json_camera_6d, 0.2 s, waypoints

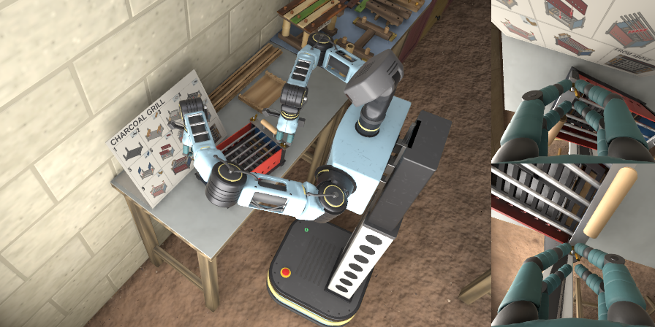R 140 -86 1514, -2 56 83, 31 -78 54, 3, tips 19 -10 131, 19 10 131, -19 10 131, -19 -9 131. L -167 -36 1470, -3 56 83, 36 -76 53, 3, tips 19 10 131, 19 -9 131, -19 -10 131, -19 9 131. Base. Camera 2157, 3 -56 -83
{"right": {"position": [0.140, -0.086, 1.514], "rotation": [-0.951, -0.267, 0.153, 0.307, -0.783, 0.541], "gripper": 0.003, "thumb": [0.019, -0.010, 0.131], "index": [0.019, 0.010, 0.131], "middle": [-0.019, 0.010, 0.131], "ring": [-0.019, -0.009, 0.131]}, "left": {"position": [-0.167, -0.036, 1.470], "rotation": [-0.932, -0.315, 0.181, 0.362, -0.764, 0.534], "gripper": 0.003, "thumb": [0.019, 0.010, 0.131], "index": [0.019, -0.009, 0.131], "middle": [-0.019, -0.010, 0.131], "ring": [-0.019, 0.009, 0.131]}, "base": [0.000, 0.000, 0.000]}

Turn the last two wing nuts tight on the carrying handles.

{"right": {"position": [0.140, -0.086, 1.513], "rotation": [-0.909, 0.328, -0.258, -0.416, -0.758, 0.502], "gripper": 0.004, "thumb": [0.019, -0.009, 0.131], "index": [0.019, 0.010, 0.131], "middle": [-0.019, 0.010, 0.131], "ring": [-0.019, -0.009, 0.131]}, "left": {"position": [-0.167, -0.036, 1.470], "rotation": [-0.932, 0.285, -0.226, -0.362, -0.775, 0.517], "gripper": 0.003, "thumb": [0.019, 0.010, 0.132], "index": [0.019, -0.009, 0.131], "middle": [-0.019, -0.010, 0.131], "ring": [-0.019, 0.009, 0.131]}, "base": [0.000, 0.000, 0.000]}
